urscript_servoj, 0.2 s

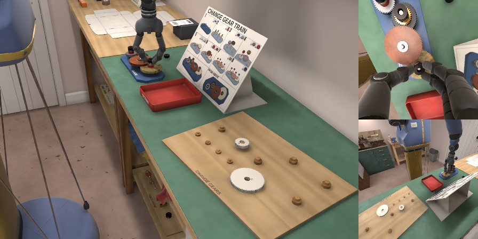R joints 117 -11 -140 109 -31 10 -144, 592 147 944, -1 1 -100, 98 -21 -1, 17, tips 0 -21 176, 15 19 178, -15 18 177. Torso joints 831. Base. Camera 317 -1288 1571, 23 81 -54, 96 -27 1
servoj([2.0348, -0.1950, -2.4442, 1.9103, -0.5344, 0.1688, -2.5168])
rq_move(227)
set_thumb([0.000, -0.021, 0.176])
set_index([0.015, 0.019, 0.178])
set_middle([-0.015, 0.018, 0.177])
set_torso([0.831])
set_base([0.000, 0.000, 0.0000])

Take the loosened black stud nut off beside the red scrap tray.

servoj([2.0545, -0.2178, -2.4709, 1.9101, -0.4927, 0.1806, -2.6934])
rq_move(252)
set_thumb([0.000, -0.011, 0.173])
set_index([0.015, 0.011, 0.175])
set_middle([-0.015, 0.013, 0.175])
